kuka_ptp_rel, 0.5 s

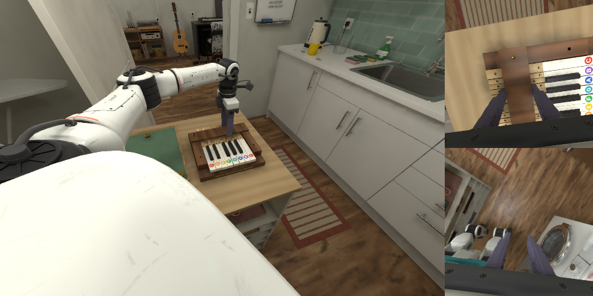R joints 88 70 -57 129 -69 114 -116, 310 -290 1075, 0 0 -100, -1 -100 0, 40. L joints 78 57 -79 61 -96 88 -20, 533 489 890, 0 0 -100, -40 -92 0, 59. Torso joints 373. Base. Head 48 44. Camera 125 61 1346, 48 53 -70, 75 -67 0

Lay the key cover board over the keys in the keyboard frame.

L: PTP_REL {A1 0.00, A2 -0.07, A3 -0.02, A4 -0.06, A5 -0.02, A6 -0.01, A7 0.00}
L: GRIP(74.0)
